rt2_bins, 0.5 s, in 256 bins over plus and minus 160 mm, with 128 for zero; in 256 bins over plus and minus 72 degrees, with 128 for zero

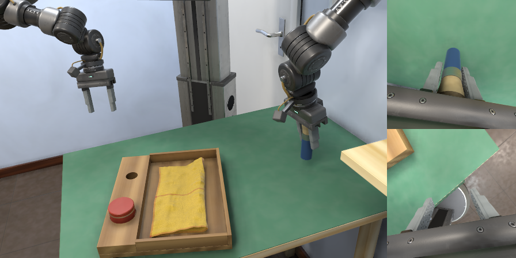R 318 -141 134, 16 15 -98, 31 -94 -9, 70. L 202 489 95, -18 14 -97, -61 -79 0, 35. Camera 1020 665 601, -73 -48 -49, -51 86 -9

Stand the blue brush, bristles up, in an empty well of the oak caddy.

0 128 128 128 128 128 128 93 172 59 142 129 128 129 197
